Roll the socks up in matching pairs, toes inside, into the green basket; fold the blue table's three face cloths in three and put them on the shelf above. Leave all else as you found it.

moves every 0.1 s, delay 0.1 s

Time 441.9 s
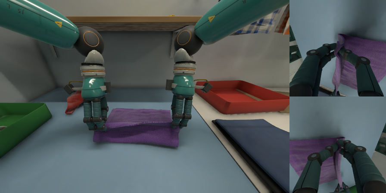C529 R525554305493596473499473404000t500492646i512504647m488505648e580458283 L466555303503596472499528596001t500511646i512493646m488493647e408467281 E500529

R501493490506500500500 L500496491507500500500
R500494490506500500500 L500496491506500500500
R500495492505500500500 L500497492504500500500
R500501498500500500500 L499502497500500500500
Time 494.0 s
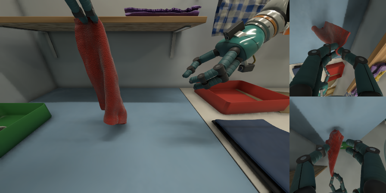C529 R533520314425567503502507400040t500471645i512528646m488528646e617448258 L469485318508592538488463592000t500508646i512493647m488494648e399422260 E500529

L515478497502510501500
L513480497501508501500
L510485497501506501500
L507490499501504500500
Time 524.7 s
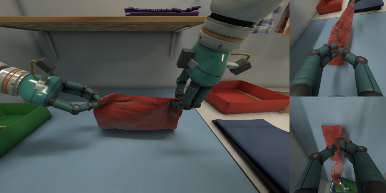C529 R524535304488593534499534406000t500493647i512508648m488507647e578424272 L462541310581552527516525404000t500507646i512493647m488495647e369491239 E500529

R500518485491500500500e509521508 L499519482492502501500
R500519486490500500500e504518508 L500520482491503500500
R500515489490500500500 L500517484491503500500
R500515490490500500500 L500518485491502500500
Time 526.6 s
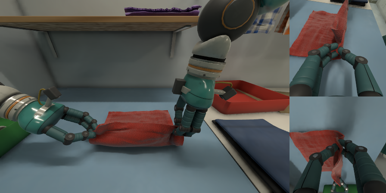C529 R523550297487599498500498400000t500494647i512508648m488507648e582442279 L462556297582557504508495401000t500507646i512493647m488495647e371497240 E500529

R500510513490499499500 L500504503491500500500
R499510512490499500500 L500504503491501499500
R500510511490499500500 L500504504492501499500
R500511511489500500500 L500505503492500499500
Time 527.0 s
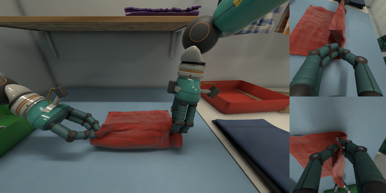C529 R523555303488597480501480402000t500494647i512508648m488507648e581455283 L462558299583556494507479402000t500507646i512493647m488495647e375500244 E500529

R500511512490500500500 L500505503491500500500
R499511512490499499500 L500505503491501499500
R499511512490499499500 L500504504491501499500
R499512512491499500500 L500505504491500499500
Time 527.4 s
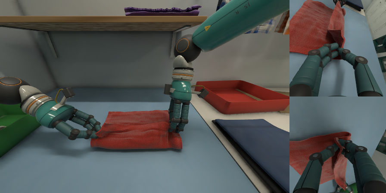C529 R523559308488593465502465407000t500494647i512508648m488507648e574467285 L462560300583554486506467406000t500507646i512493647m488495647e379502248 E500529

R500511511493499499500 L500504503492500499500
R500509509494499499500 L500504502492501499500
R499506507496499500500 L500503502494501499500
R500505505497499500500 L500503502496500499500
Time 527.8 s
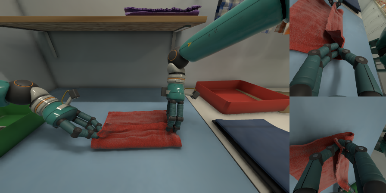C529 R523563312489588454504454411000t500494647i512508648m488507648e567476286 L462562301584550479505455411000t500507646i512494647m488495647e382504252 E500529

R500503503
L500500500
hold
hold
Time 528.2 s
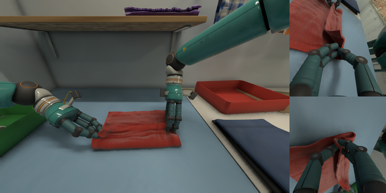C529 R523564313490587452504453412000t500494647i512508649m488507648e565478286 L462562301584549478505453412000t500507646i512494647m488495647e383505252 E500529

hold
hold
L497499501t500493496i500504497m500505497
L494498501500501501500t500505498i500494499m500494499
L490497502501501502500t500516499i500484500m500483499
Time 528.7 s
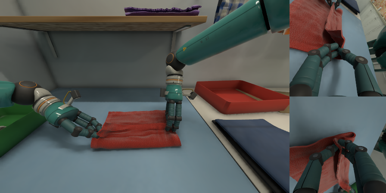C529 R523564313490587453504453412000t500494647i512508649m488507648e565478286 L461562302584550478504453412000t500508645i512492646m488493647e383504252 E500529

L488495503502502503500t500519500i500482501m500481500
L487493504503503505500i500486500m500485500
L489492505504503507500i500493500
L490492504504503508500
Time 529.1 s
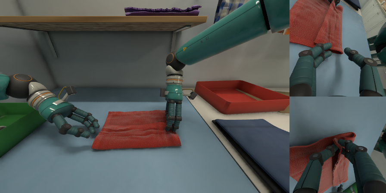C529 R523564313490587453504453412000t500494647i512508649m488507648e565478286 L456559303579556477505457410034t500526646i512475647m488475647e381500253 E500529

L492492504505504509500
L494491504506504510500e497480506
L495492504506504510500
L497493503505503509500
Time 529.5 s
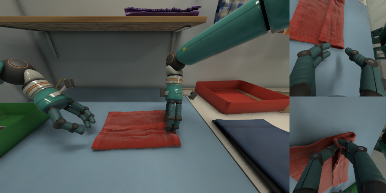C529 R523564313490588453504453412000t500494647i512508649m488507648e565478286 L453556305571567478505465407036t500527646i512475647m488474647e380494254 E500529

L498495502505503508500
L499495502504502506500
L499497501503501504500
L500498501
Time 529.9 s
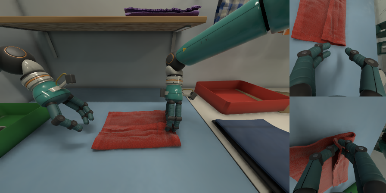C529 R523565313490587453504453412000t500494647i512508649m488507648e565478286 L452555306562576480505472404036t500527646i512475647m488474647e379489256 E500529

hold
hold
hold
L503500498500501503500
L505501495500502506500
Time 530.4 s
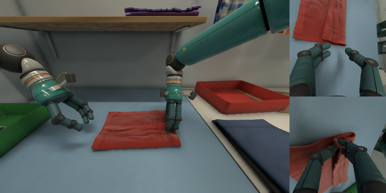C529 R523565313490587453504453412000t500494647i512508649m488507648e565478286 L452554306561577481505472404036t500527646i512475647m488474647e379488256 E500529

L509501492500503509500
L512501490500503511500
L514502490500503512500
L514503490499504513500
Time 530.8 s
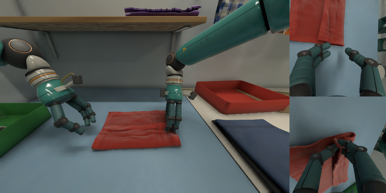C529 R523565313490587453504453412000t500494647i512508649m488507648e565478286 L456555302549585479504473404036t500527646i512474647m488474647e382485260 E500529

L515504490499504514500
L515504491500504514500
L515504492500504514500
L516505493500504515500
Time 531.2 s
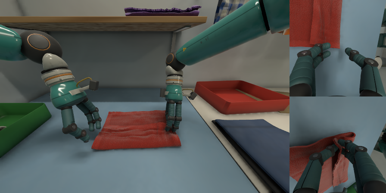C529 R523565313490587453504453412000t500494647i512508649m488507648e565478286 L461557298529593476504474404036t500527646i512474647m488474647e390483268 E500529

L515507493501504515500
L514508494501503513500
L510510496500502510500
L506511497500502507500
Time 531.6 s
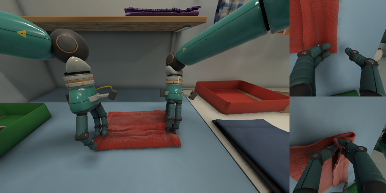C529 R523565313490587453504453412000t500494647i512508649m488507648e565478286 L466560295510597476504476403036t500527646i512474647m488474647e398482274 E500529

L503510498500501504500
L501507498
L500504498
R501500501 L500501497
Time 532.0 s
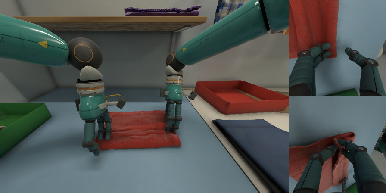C529 R523565313490587453504453412000t500494647i512508649m488507648e565478286 L468564294502597476504476403036t500527646i512474647m488474647e403484276 E500529

R501500503 L500500496
R500500503 L500500495
R500500503 L500500494e499496500
L500500494
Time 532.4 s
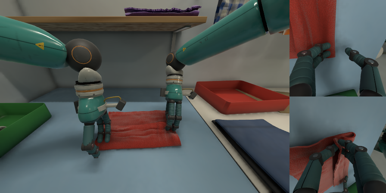C529 R523565314490587453504453412000t500494647i512508649m488507648e564478286 L468564293503597476504476403036t500527646i512474647m488474647e402484276 E500529

R500500502 L500500496
L500501496
R500500501 L500500498
hold
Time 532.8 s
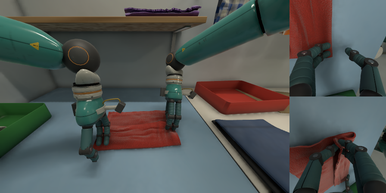C529 R523565315490587453504453412000t500494647i512508649m488507648e563479286 L468564290503597476504476403036t500527646i512474647m488474647e401484276 E500529

hold
hold
R500499500502500500500t500509496i500492496m500494497 L500495501
R500497499503500499500t500497498i500503498m500504498 L499489504501500500500
R501496501503500499500t500484499i500514498m500515499 L499484511503500500500
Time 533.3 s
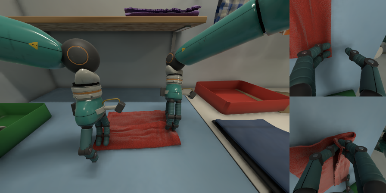C529 R523564315490588454504454411000t500494647i512508648m488508648e565477286 L468563291503597476504476403036t500527646i512474647m488474647e401482276 E500529

R501497503503500500500t500479499i500517498m500518499 L499483517503500501500
R500498504504500500500t500482500i500515500m500515500 L498486523503500501500
R500498503504499499500t500491499i500508500m500508500 L499490526503500501500
R500498503504499499500t500497500m500503500 L499493527503501501500
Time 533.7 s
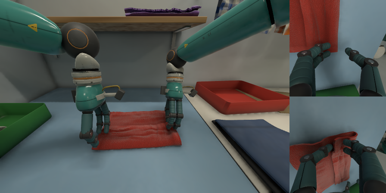C529 R523563316490590458504458409030t500476646i512523646m488523646e566475286 L467557298502598480505480402036t500527646i512474647m488474647e402479277 E500529

R500498504503500500500 L499495527503501501500
R500498504503500500500 L499497528503500501500
R500498504504500499500 L499498529504500501500
R500499504504500499500 L498499528504500501500
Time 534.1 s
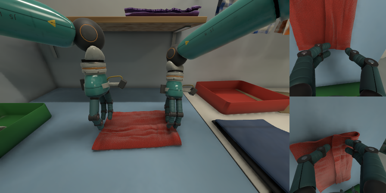C529 R523562317492593463504464407036t500473646i512526646m488526647e567472286 L467555311500599485504485401036t500527646i512474647m488474647e408478280 E500529

R500499505503500500500 L499499527504500500500
R500499505503499500500 L499500526504500500500
R500499506504499499500 L499500523504500500500
R500500507504500499500 L500499518503500500500
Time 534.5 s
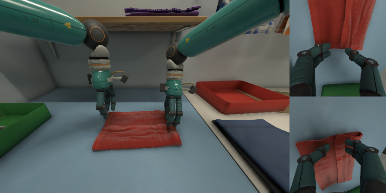C529 R523562319492594468504468405036t500473646i512526646m488526647e567471286 L466554322500599490504490401036t500527646i512474647m488474647e411478281 E500529

R500500506503500499500 L499499512502500500500
R500500504 L500500506
hold
hold
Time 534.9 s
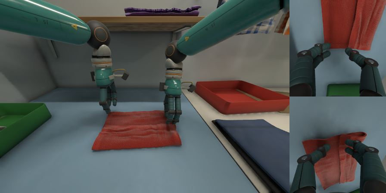C529 R523562322494596472504472404036t500473646i512526646m488526647e566470286 L466554328500600492504492400036t500527646i512474647m488474647e414478282 E500529

hold
R499499503502500500500 L499501501
R499497507504500499500 L499502503501500500500
R498495513506500499500 L499503505502500500500
R498494517507499498500 L499504507
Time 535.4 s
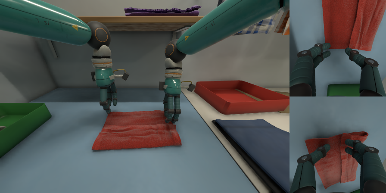C529 R523561323495597475504475403036t500473646i512526646m488526647e566470286 L466555328500600493504493400036t500527646i512474647m488474647e414478282 E500529

R498494519508499498500 L499505508502500500500
R497494520509500498500 L500504508502500500500
R498494518508500498500 L500504507502500500500
R498494515507500498500 L500503506502500500500
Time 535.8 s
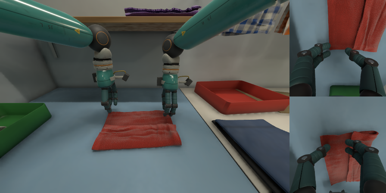C529 R522559332497599486504486401036t500473646i512526646m488526647e563467286 L466556332500600496504496400036t500527646i512474647m488474647e415479282 E500529

R498496512506500499500 L499503505
R499497508504500499500 L499502504
R500499504
R500500502
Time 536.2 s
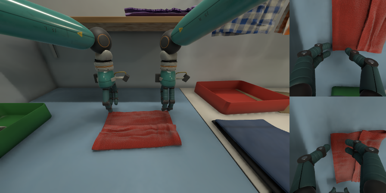C529 R522557337500600494504494400036t500473646i512526646m488526647e562466286 L466558334500600497504497400036t500527646i512474647m488474647e416480283 E500529

hold
hold
R499504501 L499504500
R498509501 L498508500
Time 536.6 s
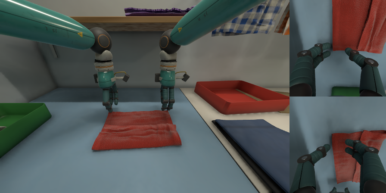C529 R522557337500600495504495400036t500473646i512526646m488526647e561466286 L466558334500600498504498400036t500527646i512474647m488474647e416480282 E500529

R498513500 L499513500
R499513501 L500514501
R500514500 L500514500
R501514500 L500513500
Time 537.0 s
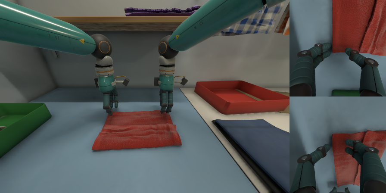C529 R521563338500600494504494400036t500473646i512526646m488526647e559471286 L465563334500600497504497400036t500527646i512474647m488474647e417484282 E500529

R500511500 L500511500
R500509500 L500509500
R500507500 L500507500
R500505500 L500505500
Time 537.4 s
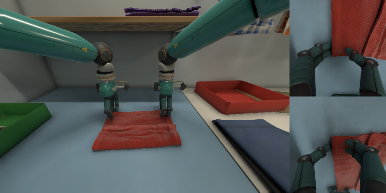C529 R521567338500600494504494400036t500473646i512526646m488526646e558474286 L465568334500600498504498400036t500527646i512474647m488474647e418486282 E500529

L500503500
hold
hold
R500504499t500504500i500496500m500496500 L500501499t500496500i500504500m500504500
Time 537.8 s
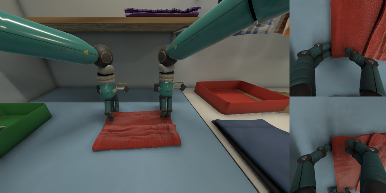C529 R521568338500600495504495400036t500473645i512526646m488526646e558475286 L465569334500600497504497400035t500527645i512474647m488474647e419486282 E500529

R500504498499499500500t500505500 Li500505500m500505500
R500504496i500496500m500495500 L500501498t500496500i500505500m500505500
R500504496499500500500t500505500i500496500m500496500 L500501498500500500500t500496500i500505500m500505500
R500503496t500505500i500496500m500496500 L500501498t500496500i500505500m500505500
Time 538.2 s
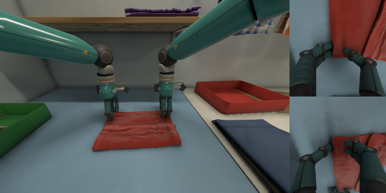C529 R521568337500600494504494400027t500477645i512522646m488522646e558474286 L465569333500600497504497400026t500522645i512480647m488479647e418486282 E500529

R500503496499500500500t500505500i500496500m500496500 L500501498499500500500t500496501i500505500m500505500
R500503496498500500500t500505500i500496501m500496501 L500501498t500496501i500505500m500505500
R500503495t500505500i500497501m500496501 L500501497t500496501i500506500m500505500
R500503495t500505500i500496500m500496500 L500501497t500495500i500506500m500505500
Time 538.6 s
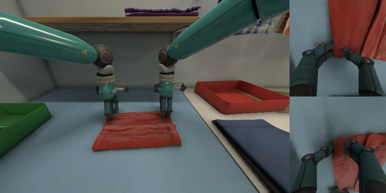C529 R521567336500600493504493400016t500483645i512517646m488516646e559474286 L465568332500600496504496400015t500517646i512485647m488485647e417486282 E500529

R500503496499500500500t500505500i500496500m500496500 L500502497t500495500i500506500m500505500
R500503496t500505500i500497501m500496501 L500502497499500500500t500495500i500506500m500505500
R500503496499500500500t500505500i500497501 L500501497t500495500i500507499m500505500
R500503496t500505500i500497501m500496501 L500502498t500495500i500507499m500506500
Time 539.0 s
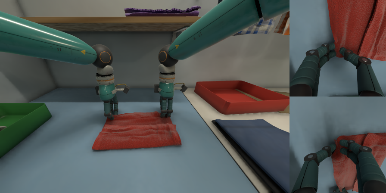C529 R521567335500600492504492400007t500487646i512512646m488512646e560473286 L466568331500600495504495400005t500512645i512490648m488490647e417486282 E500529

R500503496499500500500t500506499i500496500m500495500 L499502498t500495500i500507499m500506500
Rt500506499i500496500m500495500 Lt500499500i500508499m500507499
Rt500502499i500496500m500495500 Li500503499m500508499
Ri500495500m500499500 Lt500495498i500506497m500505498
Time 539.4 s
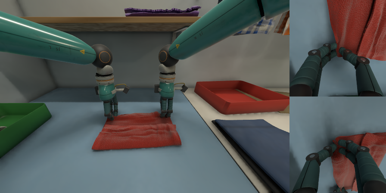C529 R521567334500600492504492400003t500489647i512509647m488508647e560473286 L466568330501600495504495400002t500512646i512492649m488493648e416486282 E500529

Ri500495500 Lt500491497i500508496m500507497
Ri500494500 L499502499499500501500t500489496i500510496m500508496
R500502499t500505498i500498499m500497499 L499500500
R500499499t500509497i500496498m500494498 L500497501
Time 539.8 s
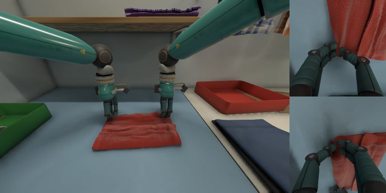C529 R521567334500600491504491400002t500487646i512506647m488508647e560473287 L466568330500600494504494400001t500511646i512493648m488493648e417486282 E500529

R500494498501500500500t500511496i500494497m500493498 L500491500501500500500
R501488497503500500500m500493497 L500487498503500500500
R501486495506500500500e509474499 L499486496506500500500
R501487493508500500500 L500488494507500500500t500490496
